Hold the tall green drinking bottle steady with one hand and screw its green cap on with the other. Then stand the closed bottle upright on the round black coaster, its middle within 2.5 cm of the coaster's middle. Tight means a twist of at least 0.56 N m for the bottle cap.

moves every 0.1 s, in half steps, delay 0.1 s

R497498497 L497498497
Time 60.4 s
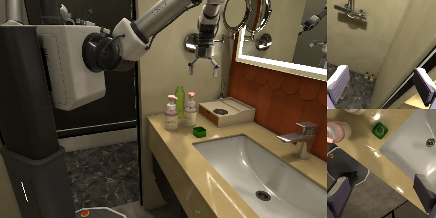C521 R544547482500600500591500458096e535458411 L412506591585532542550477417096e329438520

R494500500501500501500
R487502507505498506500
R471508516511496512500
R452512531517494522500 L497500500
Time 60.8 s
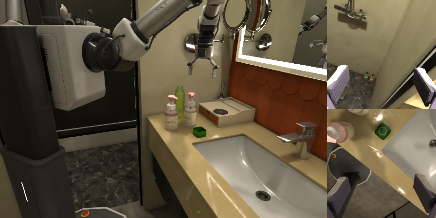C521 R542548484495600504591506460096e535459411 L412506591585533542550477417096e329437520

R437512544527494529500
R427508556535498535500
R424502568544502539500
R432492576549508539500
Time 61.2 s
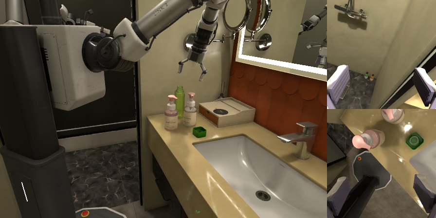C521 R529550494475594522588531466096e537460412 L412507591585533542550477417096e329438520

R446484580554516535500
R468482581553526528500
R495484575549538520500
R524496562540548514500
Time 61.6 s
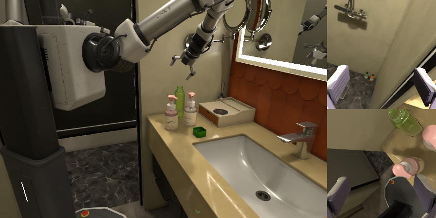C521 R520547511462573557574561471096e540464414 L412506591584533542551478417096e329438520

R549512542528556507500
R567534514511558498500
R571554486498558491500e517534498 Le504500504
R570570458481556488500e514538492
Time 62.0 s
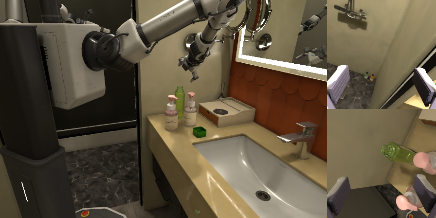C521 R531552519488561578558568455096e544471414 L412506591585532542550478417096e329437521

R560586429465552489500
R543582411455542490500
R527578402451532494500 L497498497
R511568403451524497500
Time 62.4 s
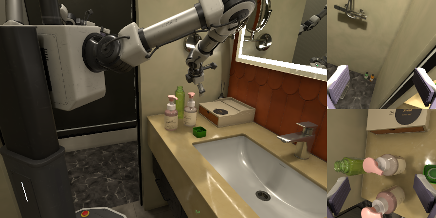C521 R543572502519581555540545420096e548481410 L412506591585532542550477417096e329438520

R501554412455518498500
R493538425462512500500
R491526443470508500500
R493512466482504501500
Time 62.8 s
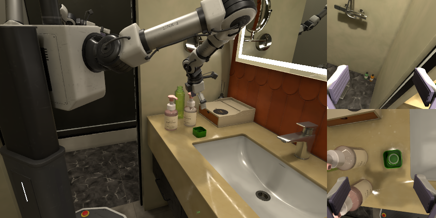C521 R543582487523592531532523408096e549483411 L412506591585533542550477417096e329438520

R496504484
hold
hold
hold
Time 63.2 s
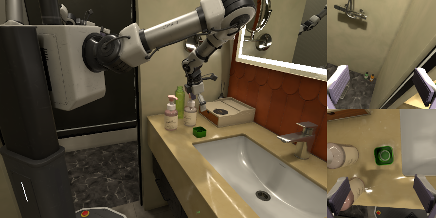C521 R543582485523594527531519407096e549482412 L412506591585533542550477417096e329438520

hold
R497496497
R496494496
hold
hold
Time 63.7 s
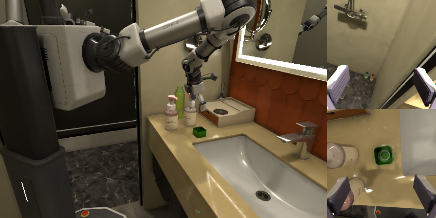C521 R542582485523594527531519407096e549483411 L412506591585533542550477417096e329438520

hold
R499518501500500497494
R497540506500500492500
R495566510498498477500
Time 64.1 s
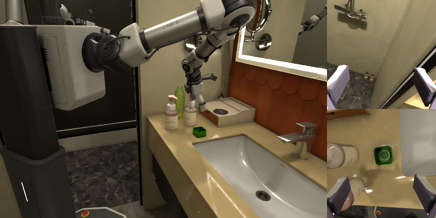C521 R542585485524593527531519407090e549480419 L412506590585533542551478417096e329438520

R494582514496496466500
R488590516495492459500
R489590518498492456500
R501588518500492465500
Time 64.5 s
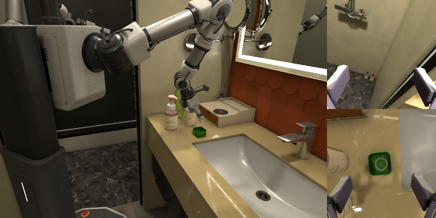C521 R542601488543587525537508407090e542481456 L412507591584533543551478417096e329437520

R515582519500494476500
R526566514501498486500
R528550510
R520530506
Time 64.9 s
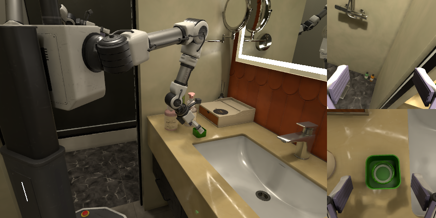C521 R545620492559577526541500409090e531503483 L411506591584533542551478417096e328437519

R511516503
R504504502
hold
hold
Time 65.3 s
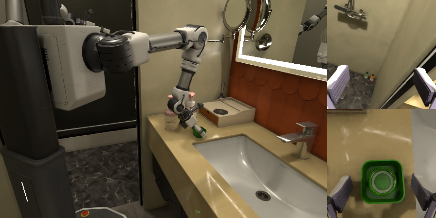C521 R548623493559577526541500409090e531505484 L411506591585533542550477417096e329438520

hold
hold
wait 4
R501500499500500500460 L497498497500500500484
R501500499500500500460
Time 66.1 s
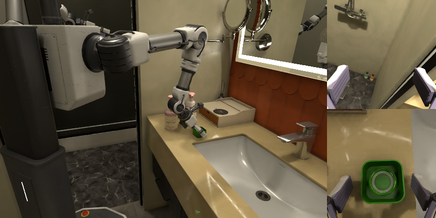C521 R548623493559577526541500409090e532505484 L411506591585533542550477417096e329438520

R499498499500500500460
R499498499500500500460
R499500499500500500490
R499498499500500500490 L500500497
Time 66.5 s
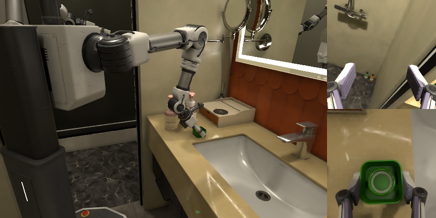C521 R548623493559577526541500409058e532505484 L411506591585533542550477417080e328438520

R499494499500500500490 L502504496
R499488499 L502510493500504500500
R497464497 L508528482499510499500
R494428497504504502500 L517556468496518496500
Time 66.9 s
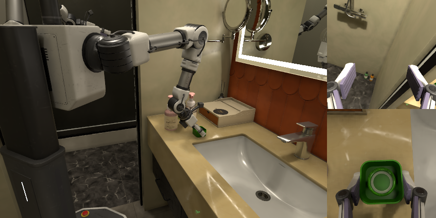C521 R548621493559577526541500409058e532501482 L412508590585533540549477416080e329439522

R487400498508510506500 L523576460493526495500
R477384499514514509500 L524582456493528495500
R469378504519516512500 L525584453493528495500
R461378511523514514500 L522582453493526495500
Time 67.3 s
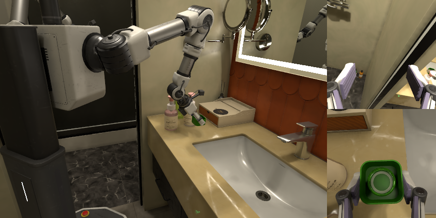C521 R545603493557577527536507407058e534485473 L417522583591532525534473410080e334444531

R455382525528510515500 L522582453493526495500
R447388540530504518500 L520584451492526494500
R441402557533496521500 L520584451490526495500
R430416572534486523500 L520586451490526495500
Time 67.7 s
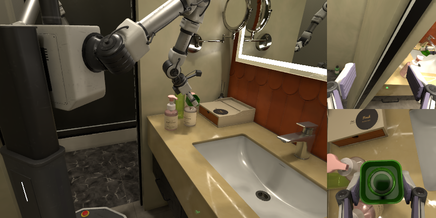C521 R534575500549577541526532409058e525457458 L423543572596529503513466407080e348458547

R419434580534478525500 L522588447492526494500
R409454581533472527500 L521590446490526493500
R398476575533468530500 L522590444490526493500
R387496566531466534500 L522590441490524493500
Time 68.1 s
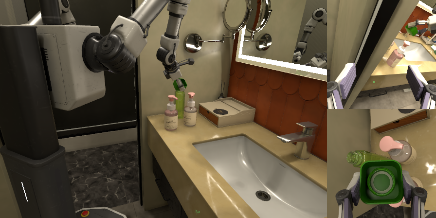C521 R519564515531573561530554421058e512448462 L427560562596525485496460408080e360471554

R383522550529470541500 L524586443493522493500
R383548532529474549500 L525582444493522493500
R387568517527480554500 L526576446492520494500
R395580504523484555500 L529572446495518494500
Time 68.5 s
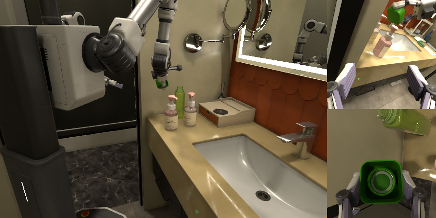C521 R492569527495560580523579443058e502462487 L433581549592517465476455414080e379496560

R403586495520488555500 L531566447495516494500
R406590486519492556500 L535560446495514494500
R410592482518494555500 L546554444496510496500
R416592477516496553500 L562548440497508494500
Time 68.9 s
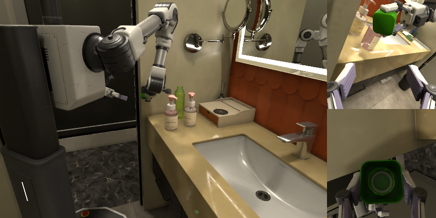C521 R474586527472544585497589454058e500487502 L440594539588512455465453419080e389509558

R433572477514498544500 L572534442499506496500
R458544481510500529500 L574518448500502500500
R479520489504500513500 L560504461
R493506495 L534500477
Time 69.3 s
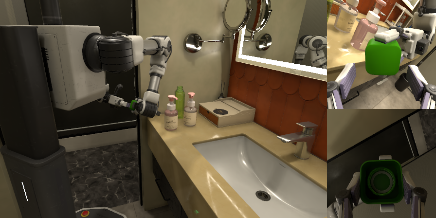C521 R460601523460524588469587462058e494520510 L456602526586509450459452422080e408519547

L513500493
L503500500
hold
hold
